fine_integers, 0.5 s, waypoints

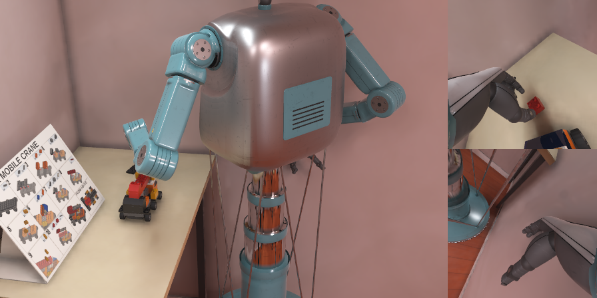R 93 -275 -11, -28 -30 -91, 87 33 -38, 96, tips 15 -12 123, 21 106 124, 4 106 125. L 317 253 58, 0 -1 -100, -82 57 -1, 28, tips 15 -17 124, 15 -77 125, 6 -43 75. Base. Camera -1194 1030 982, 72 -52 -45, -59 -81 -1
9283,-27468,-1144,-16635,-25058,6420,9600,1505,-1197,12309,2122,10566,12424,404,10619,12530,31660,25329,5788,14592,-27820,114,2805,1479,-1699,12425,1533,-7673,12497,584,-4335,7452,0,0,0

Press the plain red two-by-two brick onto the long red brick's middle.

9298,-27467,-1134,-16631,-25056,6418,9600,1501,-1190,12311,2123,10560,12426,403,10614,12531,31624,25454,1720,14598,-27804,115,2798,1488,-1726,12421,1450,-7700,12484,631,-4326,7427,-8,5,0
